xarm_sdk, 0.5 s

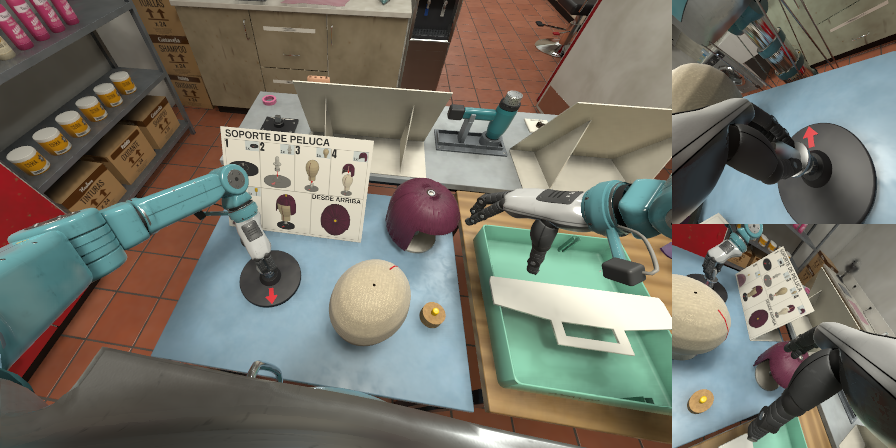R 400 -216 326, 0 0 -100, 71 70 0, 96, tips 15 -12 123, 21 106 124, 4 106 125. L 403 253 92, 1 0 -100, 69 72 1, 16, tips 16 -32 124, 21 -63 125, 4 -63 125. Base. Head 10 54. Camera 111 13 711, 58 10 -81, 17 -98 0
right.set_servo_cartesian([400.1, -216.2, 325.8, 180.0, 0.3, 134.7])
right.set_gripper_position(850)
right.move_thumb(15.1, -12.0, 123.1)
right.move_index(21.2, 105.6, 124.2)
right.move_middle(4.1, 106.3, 125.3)
left.set_servo_cartesian([402.6, 253.2, 92.4, 179.7, 0.2, 136.0])
left.set_gripper_position(142)
left.move_thumb(16.4, -31.9, 124.3)
left.move_index(21.5, -63.0, 125.0)
left.move_middle(3.6, -63.0, 125.2)
base.move(0.0, 0.0, 0.0)
head.move(10.1, 53.9)

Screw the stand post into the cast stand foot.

right.set_servo_cartesian([399.8, -216.4, 325.9, 179.9, 0.3, 134.7])
right.move_thumb(15.0, -12.0, 123.1)
left.set_servo_cartesian([404.3, 253.8, 93.4, 179.9, -0.4, 80.7])
left.set_gripper_position(13)
left.move_thumb(14.8, -37.1, 123.2)
left.move_index(21.1, -59.3, 124.9)
left.move_middle(3.6, -60.6, 125.2)
